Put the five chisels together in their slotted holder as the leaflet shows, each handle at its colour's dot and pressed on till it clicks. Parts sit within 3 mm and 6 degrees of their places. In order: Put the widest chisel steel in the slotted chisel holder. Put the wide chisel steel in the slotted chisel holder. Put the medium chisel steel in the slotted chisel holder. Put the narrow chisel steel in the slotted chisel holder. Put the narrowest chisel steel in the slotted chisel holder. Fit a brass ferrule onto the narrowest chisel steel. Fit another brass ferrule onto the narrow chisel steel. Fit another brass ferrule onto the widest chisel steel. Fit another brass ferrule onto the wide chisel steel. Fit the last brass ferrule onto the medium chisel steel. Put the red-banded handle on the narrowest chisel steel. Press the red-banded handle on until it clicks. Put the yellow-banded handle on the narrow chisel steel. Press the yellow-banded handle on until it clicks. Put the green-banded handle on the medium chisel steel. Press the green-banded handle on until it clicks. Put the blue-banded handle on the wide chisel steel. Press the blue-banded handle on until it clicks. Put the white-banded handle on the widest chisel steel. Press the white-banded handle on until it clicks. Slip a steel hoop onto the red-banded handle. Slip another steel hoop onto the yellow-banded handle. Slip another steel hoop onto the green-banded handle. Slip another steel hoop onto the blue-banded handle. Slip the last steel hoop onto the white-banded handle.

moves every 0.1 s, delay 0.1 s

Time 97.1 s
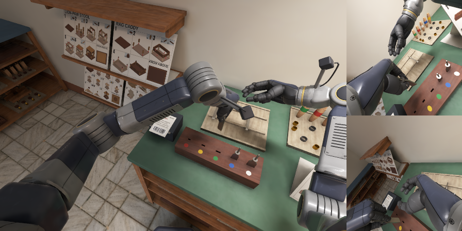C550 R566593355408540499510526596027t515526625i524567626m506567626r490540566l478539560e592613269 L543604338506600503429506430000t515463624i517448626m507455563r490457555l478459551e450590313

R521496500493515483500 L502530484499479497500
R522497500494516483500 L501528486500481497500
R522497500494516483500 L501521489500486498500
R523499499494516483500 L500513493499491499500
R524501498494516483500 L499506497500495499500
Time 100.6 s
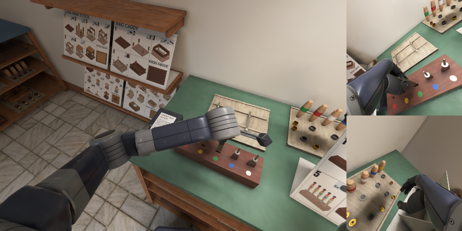C550 R659609338504600499594496465027t515526624i524568625m506567626r490540566l478539560e611585277 L545623330501600497456498410000t516463624i517448626m507455563r490457555l478459551e457598307

L499505499
L498505500
L498505499
L499505499
L499504499
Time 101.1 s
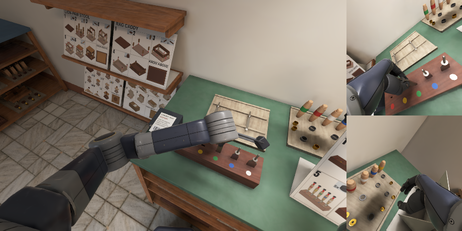C550 R659609338504600499594496465027t515526624i524568625m506567626r490540566l478539560e611585277 L544627330502600497456498410000t516463624i517448626m507455563r490457555l478459551e457600306

L499504499
L499505499
L499505499
L499505499t501488496
L499505499
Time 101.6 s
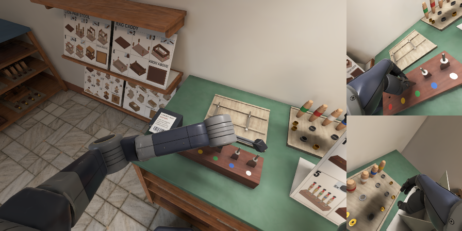C550 R659609338504600499594496465027t515526624i524568625m506567626r490540566l478539560e611585277 L545630330502600497456498410000t515463624i517448626m507455563r490457555l478459551e456601305

L499505499
L499504499
L499502499
hold
hold
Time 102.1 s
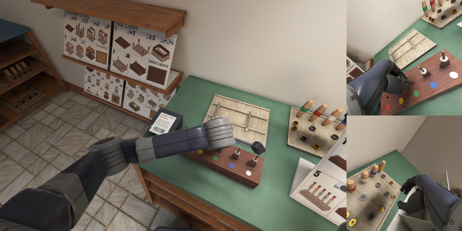C550 R659609338504600499594496465027t515526624i524568625m506567626r490540566l478539560e611585277 L545632330502600497456498410000t515463624i517448626m507455563r490457555l478459551e456602304

L499505499e499499501
L499510499t501491498i501509497
L499511499t500497499i500503499
L499509499t500501500i500499500
L499505499t500502500i500498500
